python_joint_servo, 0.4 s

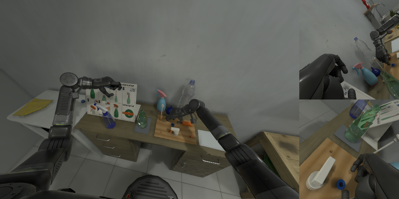R joints 42 22 -41 68 73 -74 -63, 505 -113 54, 0 0 -100, 10 99 0, 29, tips 16 17 108, 16 79 111, 6 44 74, -10 40 65, -21 39 59. L joints 33 34 4 90 92 -86 -51, 502 256 305, 24 -47 -85, -34 78 -53, 23, tips 16 -20 106, 17 -74 107, 6 -44 74, -10 -40 66, -21 -39 59. Torso joints 344. Base. Head 7 44. Camera 80 11 689, 71 9 -70, 12 -99 0
right.servo_j([0.737, 0.392, -0.718, 1.195, 1.277, -1.285, -1.100])
right.gripper.move(0.029)
right.move_thumb(0.016, 0.017, 0.108)
right.move_index(0.016, 0.079, 0.111)
right.move_middle(0.006, 0.044, 0.074)
right.move_ring(-0.010, 0.040, 0.065)
right.move_little(-0.021, 0.039, 0.059)
left.servo_j([0.583, 0.586, 0.074, 1.576, 1.609, -1.508, -0.897])
left.gripper.move(0.023)
left.move_thumb(0.016, -0.020, 0.106)
left.move_index(0.017, -0.074, 0.107)
left.move_middle(0.006, -0.044, 0.074)
left.move_ring(-0.010, -0.040, 0.066)
left.move_little(-0.021, -0.039, 0.059)
torso.move(0.344)
base.move(0.000, 0.000, 0.000)
head.move(0.121, 0.762)

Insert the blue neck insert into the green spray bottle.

right.gripper.move(0.024)
right.move_thumb(0.016, 0.020, 0.106)
right.move_index(0.016, 0.075, 0.107)
right.move_middle(0.006, 0.043, 0.075)
right.move_ring(-0.010, 0.040, 0.067)
right.move_little(-0.021, 0.039, 0.060)
left.move_index(0.016, -0.073, 0.107)
left.move_little(-0.022, -0.039, 0.059)
